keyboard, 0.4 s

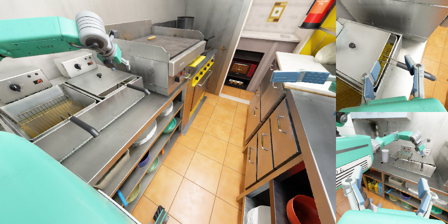R 221 107 178, -99 15 9, 11 16 98, 116. L -225 222 558, -2 75 67, 100 -1 4, 60. Base. Head 30 42. Camera 1382, 0 67 74, 100 0 0

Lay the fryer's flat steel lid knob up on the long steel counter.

L> a81 f4 w45 q6
